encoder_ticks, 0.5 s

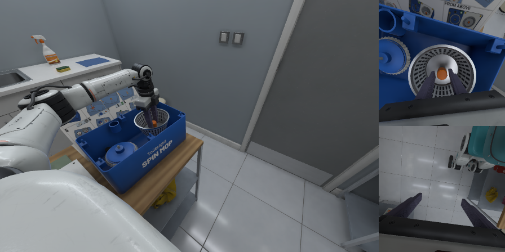R joints 120 73 -86 127 -62 110 -120, 301 -301 321, 0 0 -100, 0 100 0, 128. L joints 69 66 -65 75 -100 93 115, 486 506 126, 0 0 -100, 95 32 0, 43. Torso joints 389. Base. Head 34 40. Camera 140 48 568, 63 43 -65, 56 -83 0
3412,2879,1070,3496,1342,3299,678,128,2832,2803,1310,2898,914,3106,3355,43,389,0,0,2048,2438,2505

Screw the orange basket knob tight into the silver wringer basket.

3410,2880,1069,3498,1340,3297,677,128,2820,2800,1325,2892,910,3109,3947,43,391,0,0,2048,2438,2505
